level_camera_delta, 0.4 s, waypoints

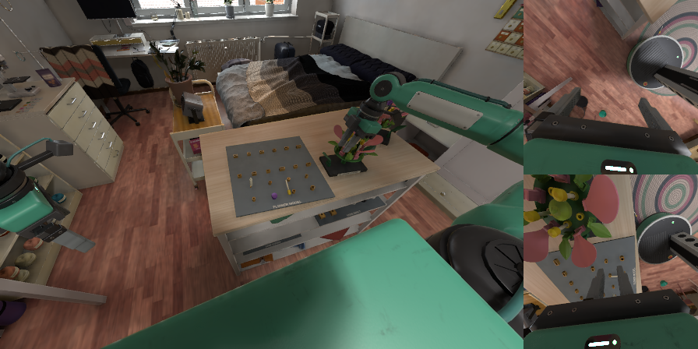R 302 411 485, -22 97 -4, 21 0 -98, 24. L -383 345 147, 0 100 -1, 82 0 -58, 110. Base. Camera 1448, 1 76 65, 100 -1 0

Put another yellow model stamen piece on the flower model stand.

R419570464528423455500 L500500500 B500500500
